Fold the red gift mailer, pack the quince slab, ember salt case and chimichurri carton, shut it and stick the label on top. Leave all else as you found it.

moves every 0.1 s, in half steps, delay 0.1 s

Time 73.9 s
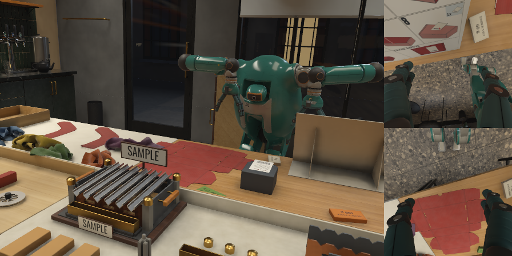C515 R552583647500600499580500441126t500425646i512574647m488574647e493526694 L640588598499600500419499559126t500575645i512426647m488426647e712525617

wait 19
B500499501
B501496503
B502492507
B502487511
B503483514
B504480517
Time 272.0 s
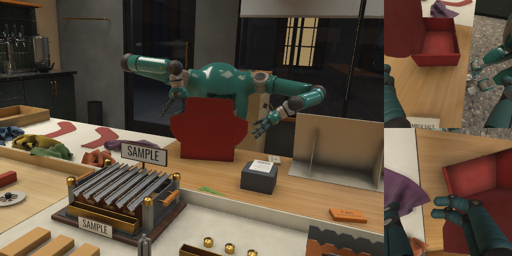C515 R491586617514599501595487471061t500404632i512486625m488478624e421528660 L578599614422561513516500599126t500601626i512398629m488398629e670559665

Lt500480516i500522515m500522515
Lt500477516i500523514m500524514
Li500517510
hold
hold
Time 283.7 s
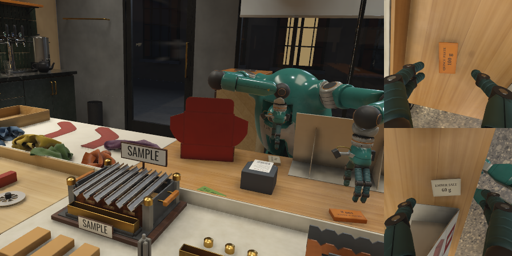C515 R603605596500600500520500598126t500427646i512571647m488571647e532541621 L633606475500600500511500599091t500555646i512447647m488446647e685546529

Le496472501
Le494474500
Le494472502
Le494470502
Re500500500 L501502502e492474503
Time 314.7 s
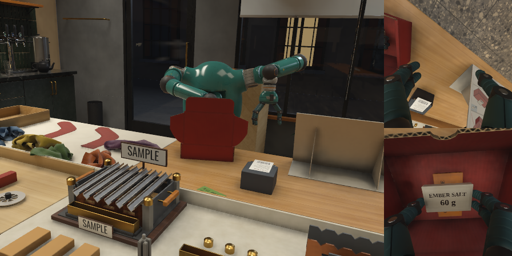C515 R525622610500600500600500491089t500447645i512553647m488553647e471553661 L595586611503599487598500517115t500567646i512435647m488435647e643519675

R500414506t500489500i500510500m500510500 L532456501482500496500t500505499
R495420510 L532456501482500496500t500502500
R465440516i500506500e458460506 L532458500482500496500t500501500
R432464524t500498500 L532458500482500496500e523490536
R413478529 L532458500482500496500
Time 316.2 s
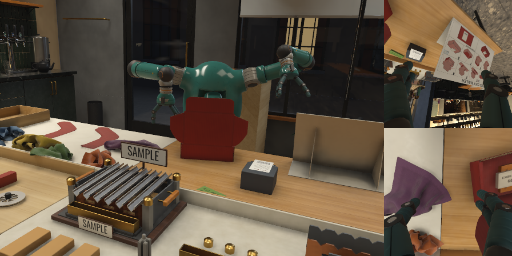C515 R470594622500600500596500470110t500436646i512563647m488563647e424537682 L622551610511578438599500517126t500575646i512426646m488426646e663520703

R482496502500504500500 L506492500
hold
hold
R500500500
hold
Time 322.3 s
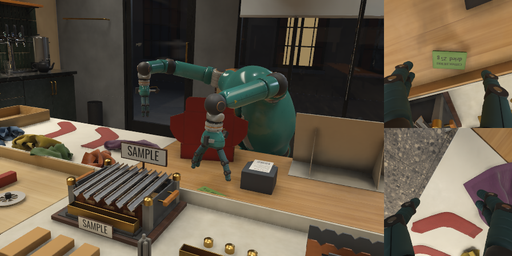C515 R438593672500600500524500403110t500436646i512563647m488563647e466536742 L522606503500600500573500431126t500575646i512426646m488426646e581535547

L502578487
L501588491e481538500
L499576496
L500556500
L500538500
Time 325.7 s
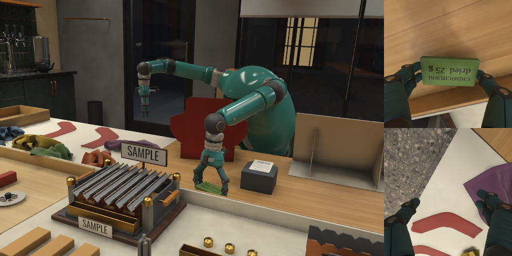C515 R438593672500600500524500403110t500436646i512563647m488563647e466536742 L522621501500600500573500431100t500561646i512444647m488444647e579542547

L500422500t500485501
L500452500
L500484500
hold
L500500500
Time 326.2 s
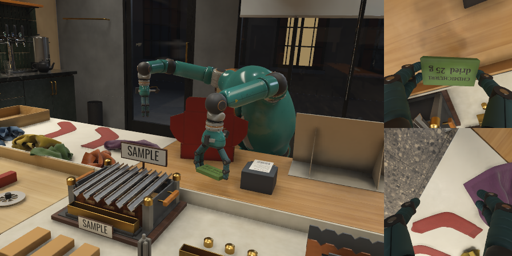C515 R438593672500600500524500403110t500436646i512563647m488563647e466536742 L522605502500600500573500431099t500561646i512445646m488445646e581535547

L499494504
L491462522494500506500
L482428540486502514500
L480412552484502516500
L479410554484502516500
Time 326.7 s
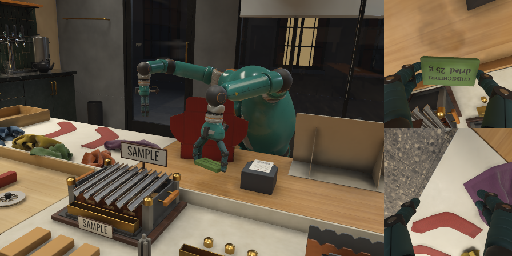C515 R438593672500600500524500403110t500436646i512563647m488563647e466536742 L520597506495600494572500431099t500561646i512445646m488445646e587529547

L477410550484502516500e546460509
L477412550484502516500e536462511
L478412552484502516500
L479412550484502516500
L479412550484502516500
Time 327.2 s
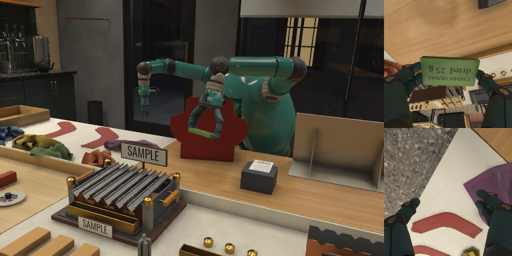C515 R438593672500600500524500403110t500436646i512563647m488563647e466536742 L514573520480596479571500430099t500561646i512445646m488445646e599519549

L477412550484502516500
L477410550484502516500
L478418546486502515500
L487450528493502509500
L495484510e502488506
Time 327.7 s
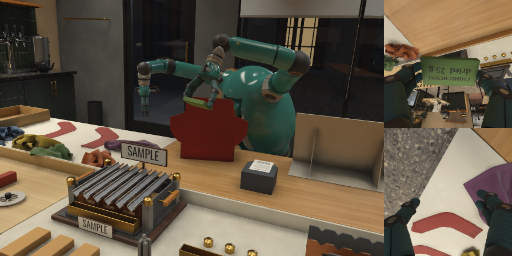C515 R438593672500600500524500403110t500436646i512563647m488563647e466536742 L508549533465587466570500428099t500561646i512445646m488445646e601514551

L500500500500500500500
hold
hold
L500500500 B499498503
B498495508
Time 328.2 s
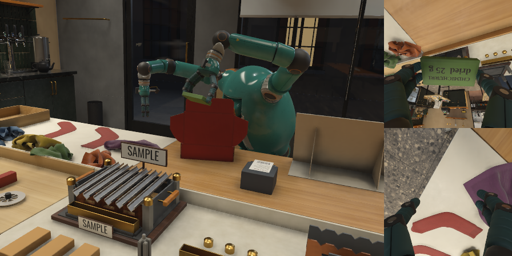C515 R438593672500600500524500403110t500436646i512563647m488563647e466536742 L507547534464587465570500428099t500561646i512445646m488445646e601512552

B497491515
B495487521
B494483526
B493480532
B492477537
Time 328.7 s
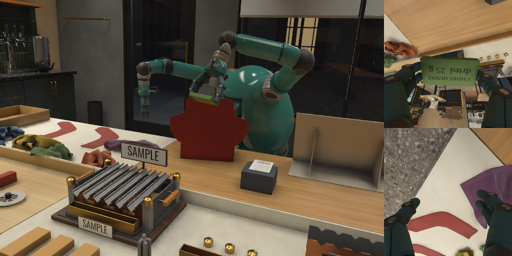C515 R438593668500600500530500405110t500436646i512563647m488563647e461536740 L516547535466587463574500433099t500561646i512445646m488445646e608512559

B491474542
B491471546
B490469550
B489467553
B489465556
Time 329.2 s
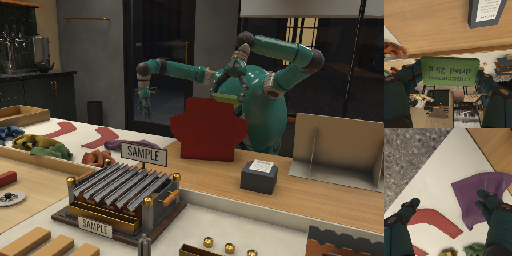C515 R439593659500600500545500411110t500436646i512563647m488563647e451536733 L538547539473587458584500446099t500561646i512445646m488445646e626513578

B488463559
B488462562
B488461563
B488461563
B487461563
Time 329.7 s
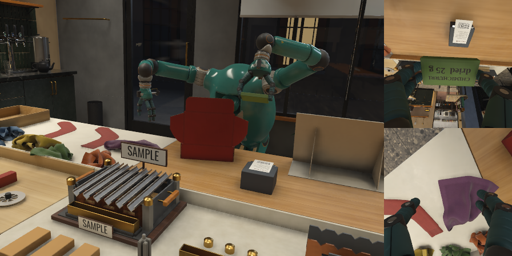C515 R444593646500600500564500423110t500436646i512563647m488563647e438536721 L567547552483587453594500466099t500561646i512445646m488445646e643513610

B487461563
B488461562
B488462560
B489464558
B489466555
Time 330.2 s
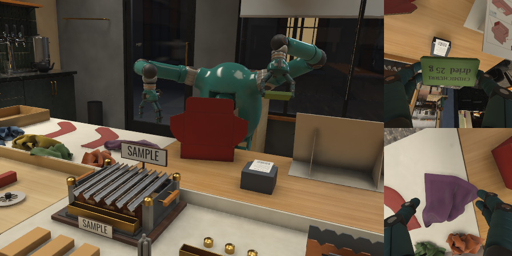C515 R452593634500600500580500441110t500436646i512563647m488563647e428536706 L593547572494587450599500489099t500561646i512445646m488445646e654513646

B489468552
B490470548
B491473544
B492476539
B493479534
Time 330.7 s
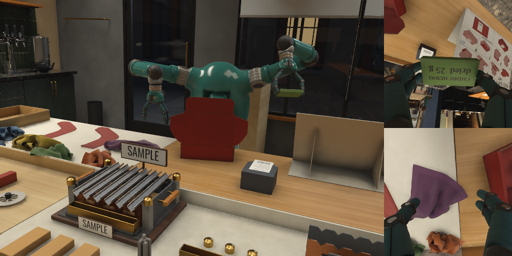C515 R460593626500600500590500457110t500436646i512563647m488563647e423536692 L610546592504587450600500508099t500561646i512445646m488445646e656513676

B494482529
B495485523
B496489518
B497493512
hold
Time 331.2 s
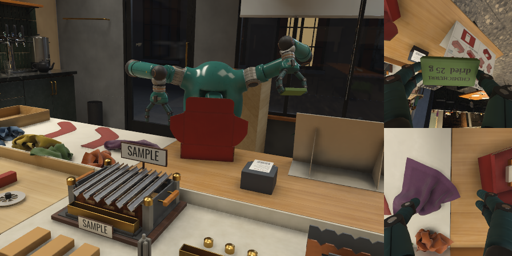C515 R464593623500600500594500466110t500436646i512563647m488563647e421536684 L617547604509587451598500518099t500561646i512445646m488445646e655513692

hold
hold
hold
hold
L463522504506502500500
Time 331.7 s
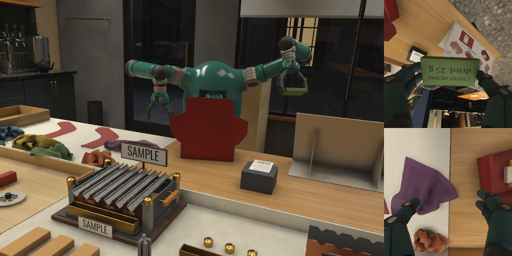C515 R465593622500600500594500467110t500436646i512563647m488563647e421536684 L619547605509587451598500519099t500561646i512445646m488445646e655512694

L428544506511506500500
L413554505513508502500
L415552504515508501500
L415552506515508501500e455490456
L416550508513506502500
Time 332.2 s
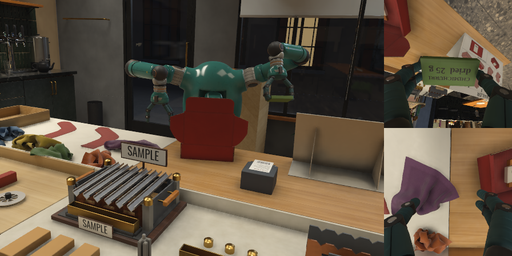C515 R465593622500600500594500467110t500436646i512563647m488563647e421536684 L601557606507591459599499514099t500561646i512445646m488445646e648512685

L415550506513506502500
L415552506515508501500
L415552506515508501500
L415552506513508502500e441506457
L415552506513508500500
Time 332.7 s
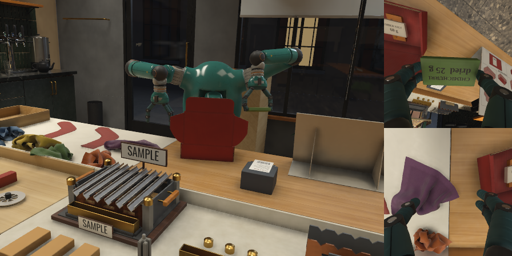C515 R465593622500600500594500467110t500436646i512563647m488563647e421536684 L578571608504596472600498507099t500561646i512445646m488445646e634512673

L415550506513506500500
L415552504513506502500
L417552504513508502500
L417552506513508502500e429528468
L415552506513508502500e422526472
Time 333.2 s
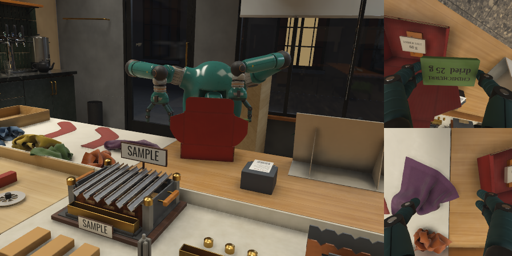C515 R465593622500600500594500467110t500436646i512563647m488563647e421536684 L555586610502599484600498500099t500561646i512445646m488445646e615518661

L415552504513508502500
L415552504513508502500
L415550504513506502500
L421548504511506500500
L451530505506504500500
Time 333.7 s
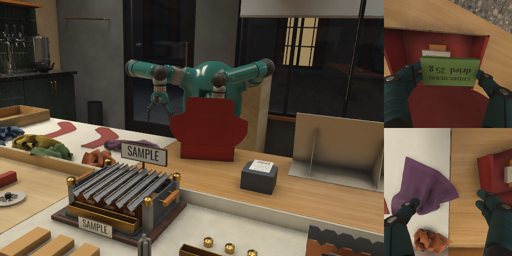C515 R465593622500600500594500467110t500436646i512563647m488563647e421536684 L531600612500600497600499493099t500561646i512445646m488445646e593528655

L484510502
hold
hold
L500500500
hold
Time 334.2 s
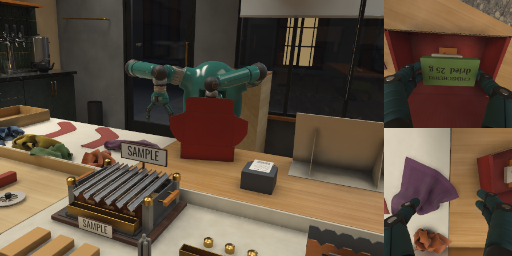C515 R465593622500600500594500467110t500436646i512563647m488563647e421536684 L525604612500600500600500492099t500561646i512445646m488445646e586532654

L499516492
L500544477e484528497
L500562477e480536497
L500558487
L499542496
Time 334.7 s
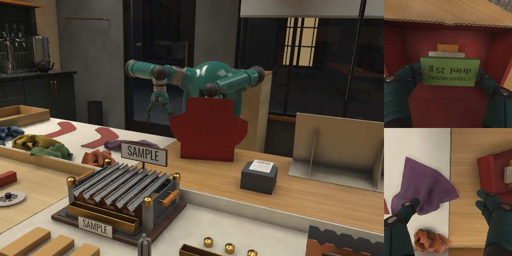C515 R465593622500600500594500467110t500436646i512563647m488563647e421537684 L525612609500600500600500492099t500561646i512445646m488445646e583538653

L500532500
L500520500
hold
hold
hold
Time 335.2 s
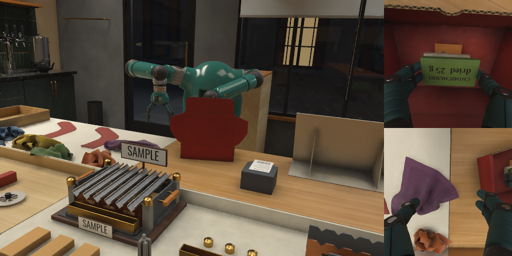C515 R465593622500600500594500467110t500436646i512563647m488563647e421536684 L525619609500600500600500492099t500561646i512445646m488445646e582542653

Rt500510500i500492500m500492500 L500502500t500492501i500506501m500506501
Rt500513500i500488500m500488500 L500504500t500501500i500501500m500501500
Ri500489500m500489500 Lt500501500i500498500m500498500
Rt500506500i500489500m500489500 L501498502t500502500i500497500m500497500
Rt500504500i500488500m500488500 L502468506t500503500i500496500m500496500
Rt500504500i500488500m500488500 L501432510t500506500i500491500m500491500
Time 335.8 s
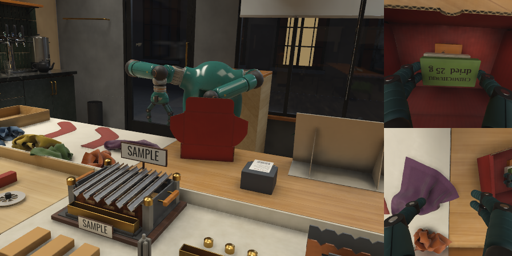C515 R465593622500600500594500467085t500448646i512550647m488550647e421536684 L525620609500600500600500492104t500564645i512443646m488443646e582542653

Rt500506500i500488500m500488500 L500416513i500491500m500491500e515446507
Rt500508500i500488500m500488500 L501422515t500502500e512448509
Rt500509500i500488500m500488500 L501452510
Rt500509500i500494500m500494500 L499482503t500499500
Rt500511500i500495500m500495500
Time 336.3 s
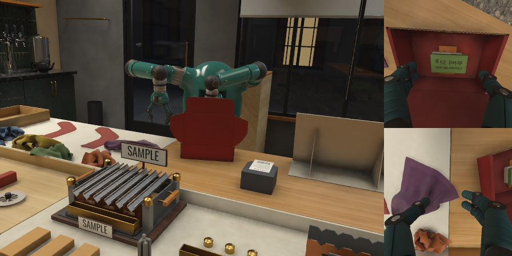C515 R465593622500600500594500467058t500457646i512532647m488532647e421536684 L525602612500600499600500492119t500569645i512433646m488433646e586531654

Rt500512500i500496500m500496500
Rt500501500i500497500m500497500
Rt500505499i500493499m500493499
Rt500502500i500499500m500499500 L503500501501500502500t500496500i500503500m500503500
R507490495507512491500t500508499i500496499m500496499 L533486503508486506500t500488500i500512500m500511500
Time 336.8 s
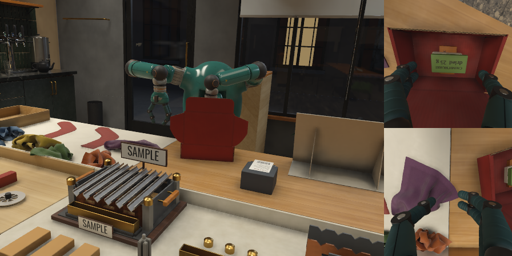C515 R465593622500600500594500467041t500467646i512526647m488526647e421536684 L525602612500600500600500492118t500569645i512433646m488433646e585531654

R516478490517528481500t500503500i500502500m500502500 L570468507521468512500t500488500i500513500m500512500
R523470486522536478500 L593458510526460514500t500491500i500512500m500512500
R523472486524538477500 L596456513527458516500t500494500i500513500m500512500e599488510
R519472487523538475500 L594454514527458516500t500495500i500513500m500512500e598486519
R518472490521538476500 L594456514529458515500t500494500i500512500m500512500e590492521
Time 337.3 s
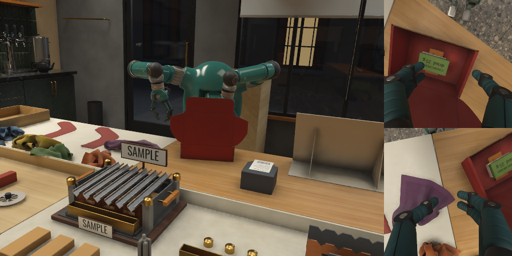C515 R469588620517598513583493445036t500473645i512526646m488526646e426537680 L543594614488598515598509519089t500555645i512449646m488449646e605529655

R519472489521538476500 L594456514529456515500t500493500i500512500m500512500e590496528
R519472489523538475500 L594458514529456515500t500491500i500512500m500512500e587500531
R519474487523538475500 L594460514529458515500t500491500i500512500m500512500e580502535
R519474489522538478500e505500496 L591458513527458516500t500491500i500510500m500511500e573500538
R520474491522538478500e499512496 L570464499526458514500t500489500i500505500m500505500
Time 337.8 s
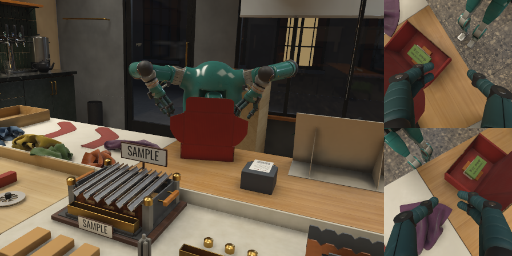C515 R475579617545586521556491418036t500473645i512526646m488526646e429539677 L568581618464589530580512559060t500545645i512467646m488466647e630527664

R518474490523538475500e494518502 L540472480528458513500t500488500i500504500m500504500
R517474481519534470500 L494478453529458515500t500488500i500502500
R517476471513532466500 L457490430527458516500t500498500i500504500m500504500e450544460
R516480462508528463500 L449490427524462526500t500499500i500501500m500501500e452566460
R516476456505526460500 L459480436518466540500t500497500i500501500m500502500e471572472
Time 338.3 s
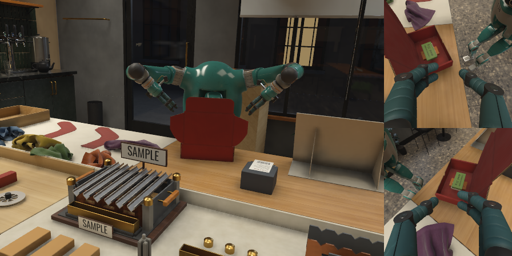C515 R481572613572567517525498403036t500473645i512526646m488526646e429543677 L573574610440574531548503588038t500530645i512474646m488474647e631532663

R518474455504526458500e503544497 L468472444513468549500t500491498i500504499m500504499e486570484
R520476455502526457500e503558497 L470470445512468551500t500499500i500499500m500499500e490570489
R517480452502526457500e506562498 L468472445512470551500t500500501e489570493
R517478452502526457500e508560499 L468472445512470551500t500502501e489568498
R512486468500518470500e506542500 L481480464508478535500m500499500e496548499
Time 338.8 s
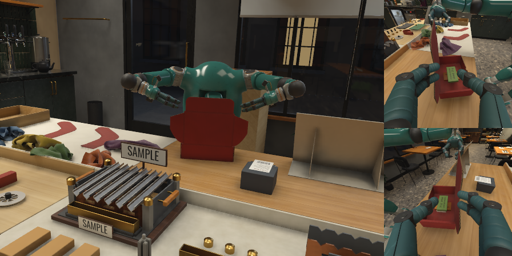C515 R487565600594534499499497400036t500473645i512526646m488526646e430555675 L562566594408536516519503598034t500527645i512476646m488475646e625551658

hold
L497498499
hold
hold
hold
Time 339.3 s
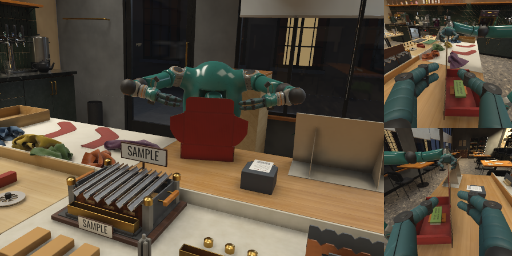C515 R488562596597521491491498400036t500473645i512526646m488526646e431560675 L559564589403521508509501600036t500527646i512475646m488474646e624557658

R522500496502500499500t500505500i500496500m500496500 L475498502501500502500t500495500i500504500m500504500
R544498491504498499500e523512486 L452498502503500501500e482518496
R550498491t500505500i500496500m500496500e524514485 L444500503t500495500i500504500m500504500e477524495
R545500495502500499500t500505500i500496500m500496500 L452502502502498499500t500495500i500504500m500504500e486518496
R527500499t500505500i500496500m500496500 L472498504t500495500i500504500m500504500
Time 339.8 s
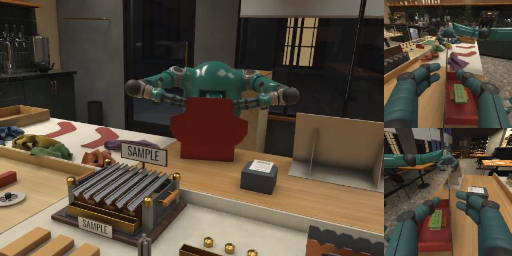C515 R495562594598521492492500400028t500477645i512523646m488522646e434562673 L551564589403521509509500600028t500523646i512478646m488478646e621560657

Rt500505500i500496500m500496500 Lt500495500i500504500m500504500
R500502500t500505500i500496500m500496500 L500502500t500495500i500504500m500504500
Rt500505500i500496500m500496500 Lt500495500i500504500m500504500
Rt500505500i500496500m500496500 Lt500495500i500504500m500504500
Rt500505500i500496500m500496500 Lt500495500i500504500m500504500
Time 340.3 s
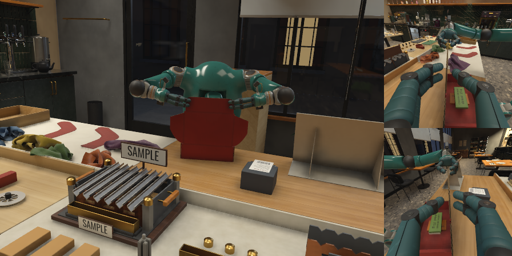C515 R499562594598520492492500400015t500485645i512517646m488517646e435563673 L548564589403521508508500600014t500515646i512484646m488483646e621561657

Rt500505500i500496500m500496500 Lt500495500i500504500m500504500
R501500502496500501500t500505500i500496500m500496500 L501500502496500499500t500495500i500504500m500504500
R502502512473500503500t500505500i500495500m500495500 L500502513473500503500t500495500i500505500m500504500
R502504523451500505500t500504500i500495500m500495500 L502504523449500505500t500496500i500505500m500505500
R502506529438500505500t500499500i500501500m500495500 L502504529438500505500t500499500i500499500m500505500
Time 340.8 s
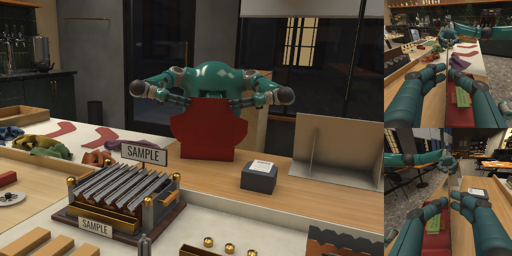C515 R499562595597521490492492401002t500492645i512512647m488511646e433564674 L548564590402521506508508599002t500508646i512489647m488489646e623563658

R502506529436498505500t500499500i500500499m500495500 L502506529438500505500t500500499i500500499m500505500
R503510527438498505500t500506498i500494498m500497499 L501510527438502505500t500498499i500503499m500500499
R502512525438500505500t500517492i500484494m500491495e472534535 L502512525436502505500t500487494i500512496m500507497e531538529
R504516522436500505500t500526485i500476490m500483490 L502514523437500507500t500477487i500521491m500514492e527538529
R503518520436498505500t500528482i500472487m500480489 L501518521437500507500t500471481i500528486m500520489
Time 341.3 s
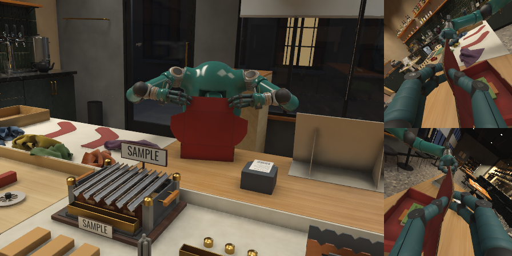C515 R499564602596516479493438422000t500493646i512514647m488506646e423574685 L548566597402517495507562578000t500508646i512486648m488494646e635573667

R502520518439498507500t500526483m500481490 L502520516438500505500t500472482m500518490
R502520516439500507500i500472486 L501520515438500505500t500473483
R502522512441500506500 L502520512440500504500
R501522510443498505500 L501520508443500505500
R501522508444498505500e514544514 L500518506444500505500e489542517
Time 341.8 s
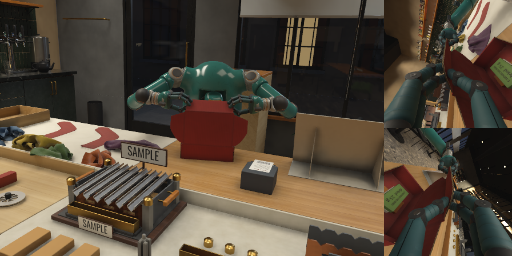C515 R500568607596506472497405469000t500495645i512513647m488506645e422586692 L549570602401507488503595531000t500506645i512488647m488495645e638586674

R502522506444498505500e517542513 L502518506444500505500e486538515
R502522506444500505500e523542511 L502518506443500505500e482538515
R502522506444500505500 L502518506444500505500
R501520504447500506500 L501516504446500504500
R501520502449498505500 L500514500446500504500
